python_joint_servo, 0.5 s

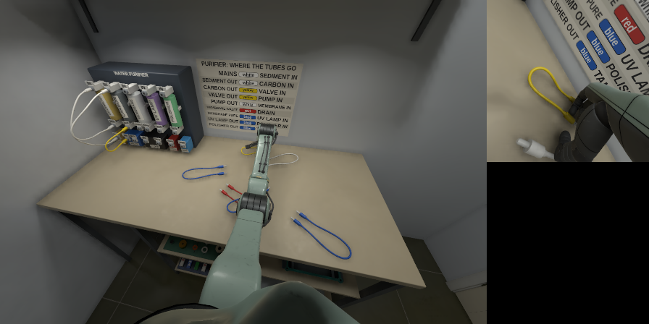R joints 63 54 57 0 -71 -24, 449 -724 0, -18 -19 -97, 72 -69 0, 22, tips 22 26 129, 23 82 130, 8 53 90, -13 48 80. Torso joints 440. Base. Head -51 43. Camera 82 -65 626, 46 -57 -68, -78 -62 0
arm.servo_j([1.103, 0.936, 0.990, 0.006, -1.235, -0.426])
arm.gripper.move(0.022)
arm.move_thumb(0.022, 0.026, 0.129)
arm.move_index(0.023, 0.082, 0.130)
arm.move_middle(0.008, 0.053, 0.090)
arm.move_ring(-0.013, 0.048, 0.080)
torso.move(0.440)
base.move(0.000, 0.000, 0.000)
head.move(-0.897, 0.749)

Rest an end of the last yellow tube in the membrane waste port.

arm.servo_j([1.103, 0.935, 0.980, 0.006, -1.226, -0.427])
arm.gripper.move(0.011)
arm.move_thumb(0.022, 0.034, 0.129)
arm.move_index(0.024, 0.073, 0.131)
arm.move_middle(0.008, 0.052, 0.090)
